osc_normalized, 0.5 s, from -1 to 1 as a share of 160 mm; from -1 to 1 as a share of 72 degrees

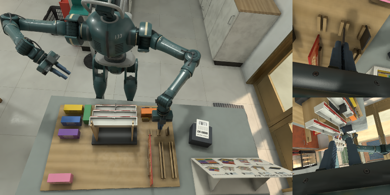R 395 -167 325, 17 77 -62, -98 22 0, 22. L 531 350 92, 26 3 -97, -10 100 1, 3. Base. Camera 982 207 1086, -54 4 -84, -6 99 9

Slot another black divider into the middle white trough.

[0.000, 0.000, 0.000, 0.000, 0.000, 0.000, 0.61, -0.059, -0.421, 0.597, 0.000, 0.000, 0.000, 1.00, 0.000, 0.000, 0.000]
